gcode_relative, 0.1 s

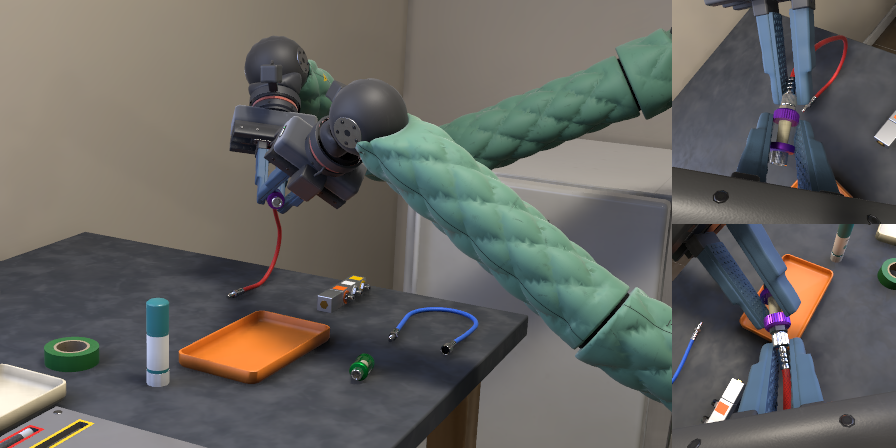R 894 42 1009, 16 70 -70, 99 -10 13, 12. L 895 86 1017, 34 -72 -60, -81 9 -57, 20. Camera 1172 1429 1352, -25 -93 -26, -97 25 4

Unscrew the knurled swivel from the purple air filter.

T1 G91 G1 X0.0 Y0.1 Z0.2 A-0.8 B-8.9 C0.0 S0.0
T2 G91 G1 X-0.4 Y-0.2 Z0.1 A0.0 B0.0 C0.0 S0.0
